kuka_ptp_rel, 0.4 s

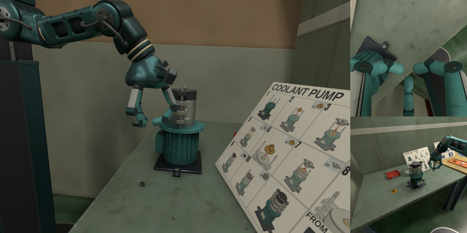R joints -26 10 88 17 -62 153, 450 213 154, 0 0 -100, -64 -77 -1, 20, tips 0 -19 136, 16 9 136, -16 9 136. Torso joints 834. Base. Camera 811 -70 287, -67 70 -23, 71 70 5

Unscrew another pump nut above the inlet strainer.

PTP_REL {A1 -5.45, A2 6.46, A3 8.95, A4 -1.75, A5 -14.33, A6 4.62}
GRIP(20.1)
